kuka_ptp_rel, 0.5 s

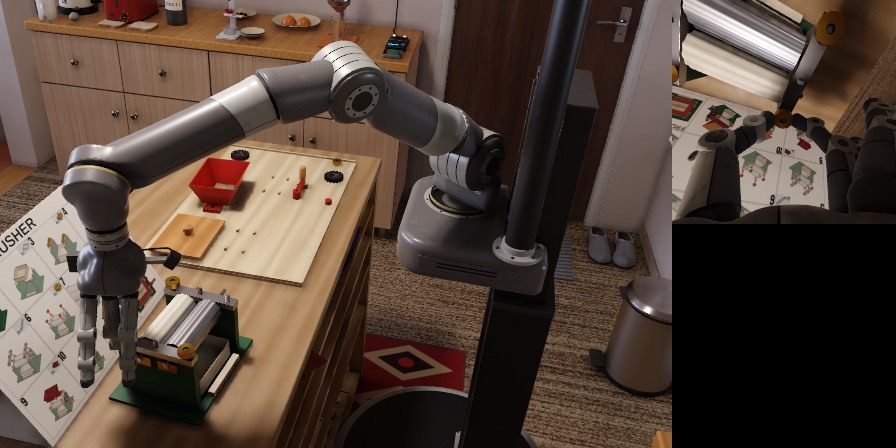R joints -55 51 -18 61 -9 83 -93, 550 508 140, 0 1 -100, -30 95 1, 19, tips 0 -24 175, 30 108 169, 0 18 177, -30 108 170. Torso joints 798. Base. Camera 36 1229 877, 19 -82 -53, -97 -25 4

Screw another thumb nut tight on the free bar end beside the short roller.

PTP_REL {A1 -0.84, A2 0.71, A3 -1.91, A4 -0.77, A5 1.31, A6 0.91, A7 9.51}
GRIP(3.6)
SET_index({index_x 0.0, index_y -7.1, index_z 4.4})
SET_ring({ring_x 0.0, ring_y -7.3, ring_z 4.0})
